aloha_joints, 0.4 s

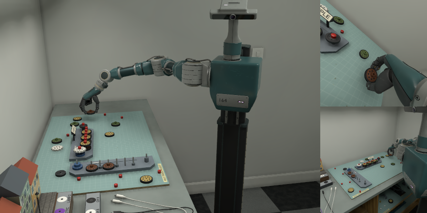R joints 95 138 -106 60 111 -44 -31, -66 -802 67, 0 0 -100, 55 -84 0, 44, tips 15 16 124, 24 75 125, 6 76 125, -10 42 60, -21 41 54. Torso joints 678. Base. Camera 1489 213 702, -89 -34 -32, -35 94 -1
[1.657, 2.407, -1.842, 1.039, 1.942, -0.761, -0.542, 0.46, 0.015, 0.016, 0.124, 0.024, 0.075, 0.125, 0.006, 0.076, 0.125, -0.010, 0.042, 0.060, -0.021, 0.041, 0.054, 0.678, 0.000, 0.000, 0.000]

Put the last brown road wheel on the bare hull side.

[1.519, 2.454, -1.809, 1.406, 1.854, -0.680, -0.331, 0.31, 0.016, 0.022, 0.124, 0.023, 0.072, 0.125, 0.006, 0.075, 0.125, -0.010, 0.041, 0.060, -0.021, 0.041, 0.054, 0.678, 0.000, 0.000, 0.000]
